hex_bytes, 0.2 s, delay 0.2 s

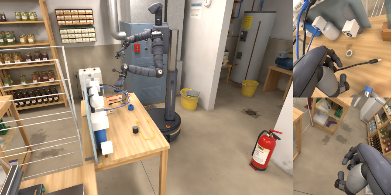R -298 494 1931, 3 99 -14, -98 0 -20, 8, tips 18 30 106, 18 64 108, 6 43 74, -10 41 66, -21 40 60. L -247 639 1365, -1 100 -2, 38 2 92, 8, tips 17 -31 106, 18 -64 108, 6 -44 74, -10 -40 66, -22 -39 60. Base. Camera 766, 0 45 89, 100 1 0

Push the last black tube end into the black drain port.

800800800800800800EA28008008008008008008008008008008008008008008007D67E08978017B47DEEB1800800800800800800800800800800800800800800800800800800
